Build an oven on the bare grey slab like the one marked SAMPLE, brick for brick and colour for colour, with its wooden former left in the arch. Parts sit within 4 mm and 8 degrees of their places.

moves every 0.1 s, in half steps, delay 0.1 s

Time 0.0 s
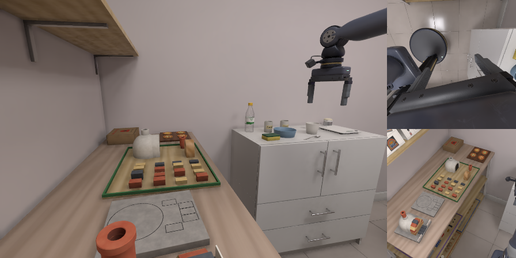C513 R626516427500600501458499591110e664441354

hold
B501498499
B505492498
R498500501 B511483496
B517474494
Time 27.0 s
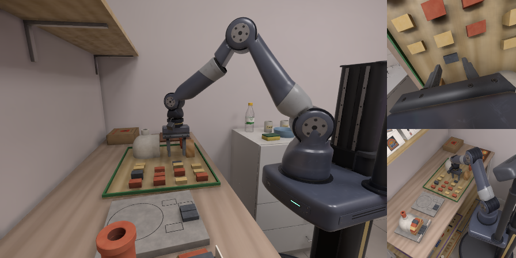C513 R480571441500600500402500482052e541459417

hold
hold
R502500500
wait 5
R502510500
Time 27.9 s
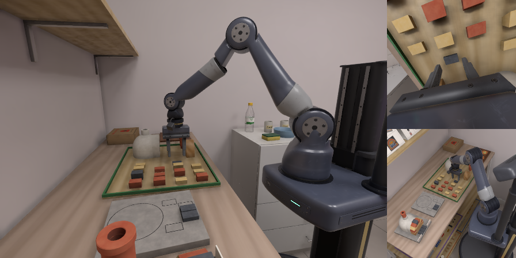C513 R480571440500600500402500482052e541459417

R502524500
R500534500
R500534500
R502528502
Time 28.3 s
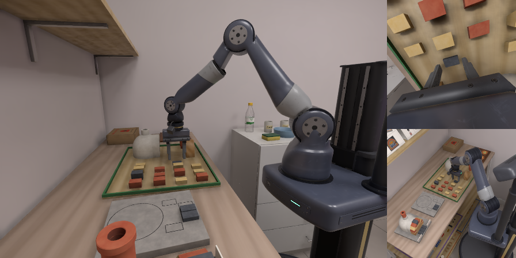C513 R480577440500600500402500482052e538462418

R502518502
R502506500500502502500
hold
R502498500
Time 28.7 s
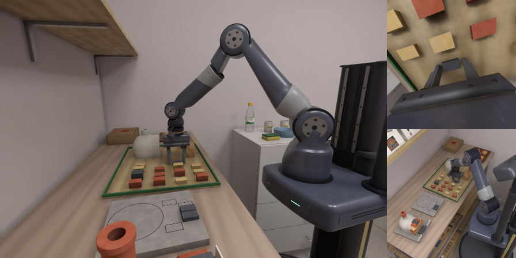C513 R480580440499600500401499483052e537463419

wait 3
R502500500500500500484
hold
hold
R500498500
hold
hold
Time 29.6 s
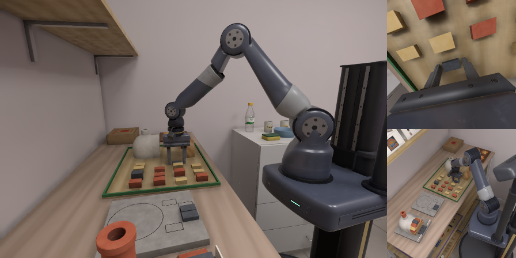C513 R480580440499600500401499483050e537463419

hold
R502498500500500500494
hold
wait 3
R501482496
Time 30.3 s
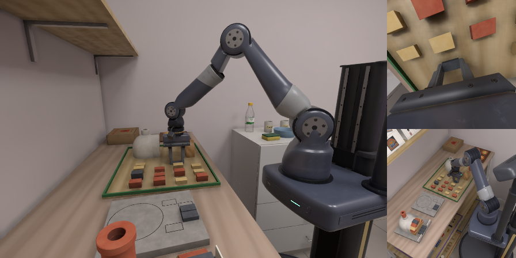C513 R480580440499600500401499483039e537463419

R504464489
R508452463500498500500
R512450436
R514462415500498500500
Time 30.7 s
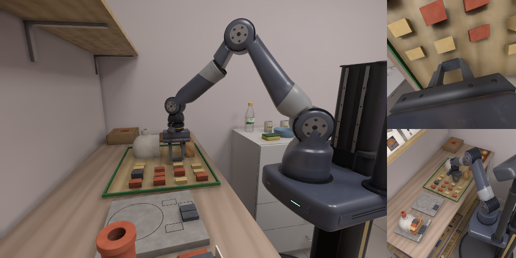C513 R481572434499600500402499482039e543457413

R516480406500498500500
R517494400500496500500
R517502402
R517506402498498498500
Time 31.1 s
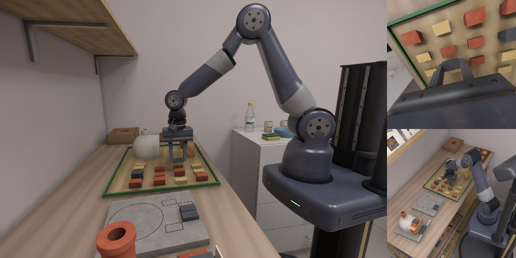C513 R484569414499600501402499480039e546453403

R517508400
R516508398498498500500
R519506400500496500500
R517506402
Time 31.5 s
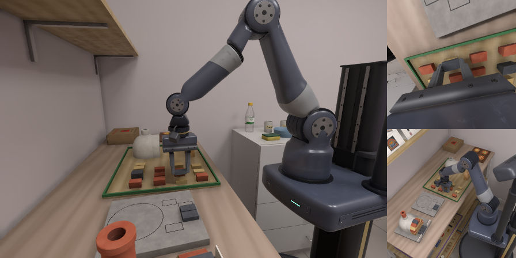C513 R488571391499600500402500479039e547452393

R516508404498498500500
R515508411
R515506419498498500500
R511504438
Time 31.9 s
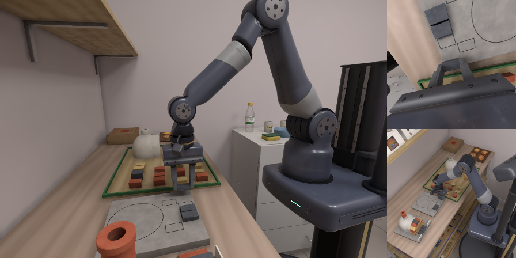C513 R491572370499600500403499477039e548453384

R506502462
R504500483
hold
hold
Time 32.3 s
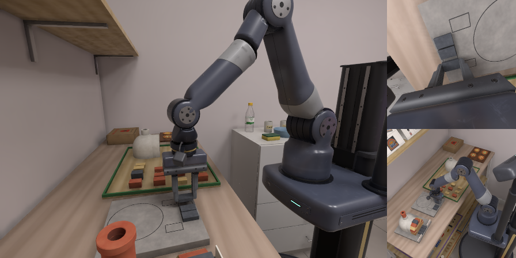C513 R492573363499600500403499477039e548453382

hold
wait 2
R499498504
hold
hold
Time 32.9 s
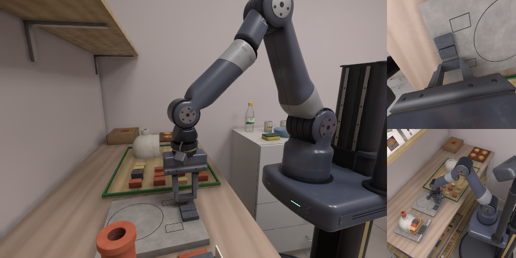C513 R492573363499600499403499477039e548453382

hold
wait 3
R502508500
R504514499
R502516500
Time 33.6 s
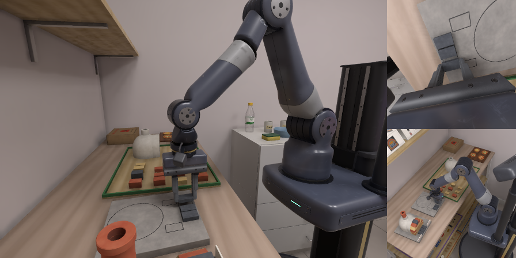C513 R492575363499600500403499477039e547454381

R502514500
R502510500
R502506502
hold
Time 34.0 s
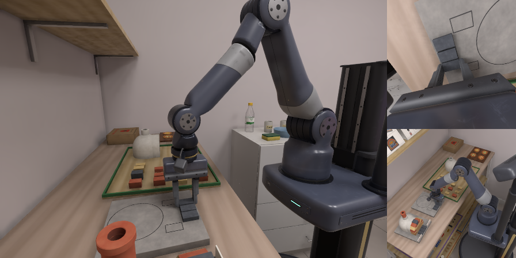C513 R492577363499600499403499477039e545455381

hold
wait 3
R500500500500500500513
hold
hold
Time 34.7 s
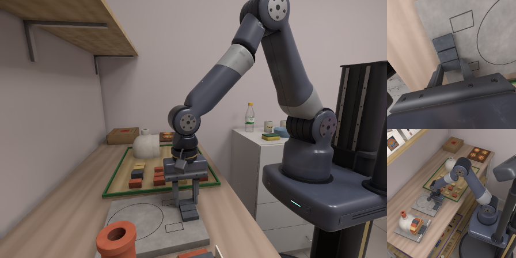C513 R492577363499600500403499477049e545455381

R500498502
hold
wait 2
R502484510
R502470526
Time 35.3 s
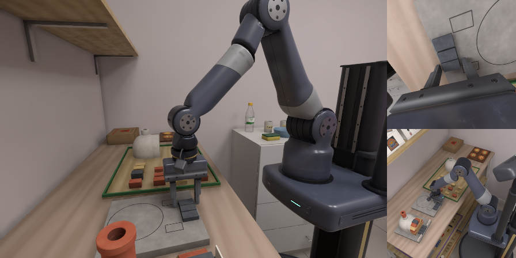C513 R492577363500600500403499477052e546455381

R502466555
R502468582
R503474596500502500500
R502478602
